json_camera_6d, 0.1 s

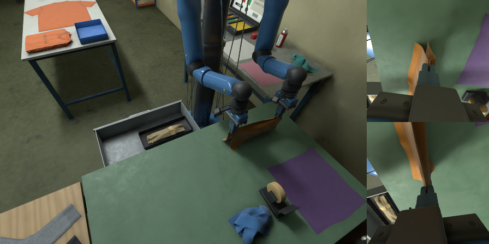R 232 36 891, 3 70 71, 38 65 -66, 3. L 478 -38 955, 2 70 71, 38 65 -66, 3. Base. Camera 1007, 2 -63 -78
{"right": {"position": [0.232, 0.036, 0.891], "rotation": [0.926, -0.286, 0.244, 0.375, 0.652, -0.659], "gripper": 0.003}, "left": {"position": [0.478, -0.038, 0.955], "rotation": [0.926, -0.281, 0.253, 0.377, 0.652, -0.657], "gripper": 0.003}, "base": [0.000, 0.000, 0.000]}

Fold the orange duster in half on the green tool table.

{"right": {"position": [0.226, 0.021, 0.877], "rotation": [0.945, -0.242, 0.219, 0.325, 0.643, -0.693], "gripper": 0.005}, "left": {"position": [0.477, -0.045, 0.935], "rotation": [0.945, -0.247, 0.215, 0.325, 0.639, -0.697], "gripper": 0.005}, "base": [0.000, 0.000, 0.000]}
